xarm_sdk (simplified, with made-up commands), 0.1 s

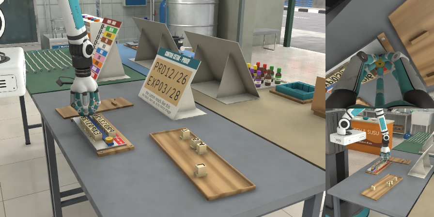R 366 286 44, 0 0 -100, 98 19 0, 20, tips 0 -17 147, 17 -5 146, 11 14 147, -10 16 146, -17 -6 146. Base. Camera 197 -1053 530, 33 88 -34, 94 -34 0
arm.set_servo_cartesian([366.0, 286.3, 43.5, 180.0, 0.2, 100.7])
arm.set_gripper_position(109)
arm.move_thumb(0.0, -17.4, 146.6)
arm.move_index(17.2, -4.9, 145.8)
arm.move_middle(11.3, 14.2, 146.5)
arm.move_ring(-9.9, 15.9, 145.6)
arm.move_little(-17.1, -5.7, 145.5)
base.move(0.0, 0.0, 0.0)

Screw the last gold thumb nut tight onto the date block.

arm.set_servo_cartesian([366.2, 286.0, 44.5, 180.0, 0.2, 75.2])
arm.set_gripper_position(30)
arm.move_thumb(0.0, 8.3, 129.2)
arm.move_index(-13.6, 4.1, 122.3)
arm.move_middle(-9.8, -13.7, 121.5)
arm.move_ring(7.3, -12.0, 121.7)
arm.move_little(13.2, 4.1, 122.3)
base.move(0.1, 0.0, 0.0)
